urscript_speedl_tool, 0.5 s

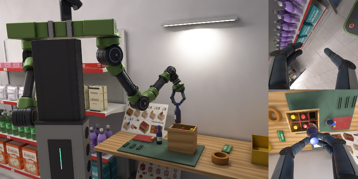R 307 373 1576, -4 100 3, -89 -5 45, 14, tips 0 -16 144, 12 15 146, -12 15 146. L -592 519 1498, -3 84 54, 5 55 -84, 59, tips 0 39 145, 12 -38 146, -12 -38 146. Base. Camera 1487, 0 16 99, 100 3 0

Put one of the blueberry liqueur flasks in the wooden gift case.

speedl(in_tool([0.000, 0.001, 0.001, 0.00, 0.00, 0.00]), a=5) # right
rq_move(254) # right
set_thumb([0.000, 0.000, 0.000]) # right
set_index([0.000, 0.000, 0.000]) # right
set_middle([0.000, 0.000, 0.000]) # right
speedl(in_tool([0.001, 0.000, 0.000, 0.00, 0.00, 0.00]), a=5) # left
rq_move(134) # left
set_thumb([0.000, 0.000, 0.000]) # left
set_index([0.000, 0.000, 0.000]) # left
set_middle([0.000, 0.000, 0.000]) # left
set_base([0.000, 0.000, 0.000])
